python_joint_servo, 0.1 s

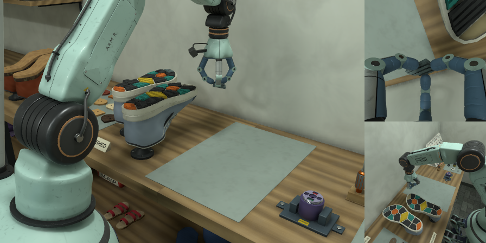R joints -9 24 79 -2 67 -36, 531 84 181, 0 0 -100, 70 71 0, 24, tips 0 -20 132, 16 9 132, -17 11 133. Torso joints 184. Base. Camera -301 -620 542, 63 66 -41, 72 -70 0
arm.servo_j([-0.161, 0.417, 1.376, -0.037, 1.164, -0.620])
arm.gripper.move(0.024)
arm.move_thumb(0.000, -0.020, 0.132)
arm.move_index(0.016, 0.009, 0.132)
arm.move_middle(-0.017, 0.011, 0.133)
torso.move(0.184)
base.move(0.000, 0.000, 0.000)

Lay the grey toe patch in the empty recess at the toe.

arm.servo_j([-0.259, 0.389, 1.398, -0.047, 1.179, -0.694])
arm.gripper.move(0.009)
arm.move_thumb(0.000, -0.016, 0.130)
arm.move_index(0.012, 0.006, 0.130)
arm.move_middle(-0.011, 0.007, 0.129)
